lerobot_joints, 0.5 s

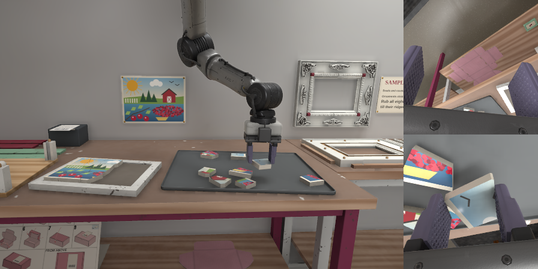R joints -31 30 -74 104 -23 -70 41, -104 -98 65, 0 0 -100, -67 74 0, 50. L joints 48 -2 -61 69 40 -96 56, 525 -64 276, 0 0 -100, 0 -100 0, 94. Torso joints 677. Base. Camera 530 309 292, -68 -70 -21, -71 70 1
{"right_j1.pos": -30.6, "right_j2.pos": 29.6, "right_j3.pos": -73.9, "right_j4.pos": 104.5, "right_j5.pos": -23.2, "right_j6.pos": -69.7, "right_j7.pos": 41.1, "right_grip.pos": 53, "left_j1.pos": 47.9, "left_j2.pos": -1.6, "left_j3.pos": -61.0, "left_j4.pos": 69.1, "left_j5.pos": 40.1, "left_j6.pos": -96.4, "left_j7.pos": 56.3, "left_grip.pos": 100, "t1.pos": 677.4, "forward.pos": 0.0, "left.pos": 0.0, "turn_left.pos": 0.0}

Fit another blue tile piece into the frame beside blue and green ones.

{"right_j1.pos": -33.8, "right_j2.pos": 41.3, "right_j3.pos": -57.1, "right_j4.pos": 112.4, "right_j5.pos": -10.9, "right_j6.pos": -62.0, "right_j7.pos": 63.3, "right_grip.pos": 50, "left_j1.pos": 47.9, "left_j2.pos": -1.6, "left_j3.pos": -61.1, "left_j4.pos": 69.0, "left_j5.pos": 40.1, "left_j6.pos": -96.4, "left_j7.pos": 56.3, "left_grip.pos": 100, "t1.pos": 677.7, "forward.pos": 0.0, "left.pos": 0.0, "turn_left.pos": 0.0}
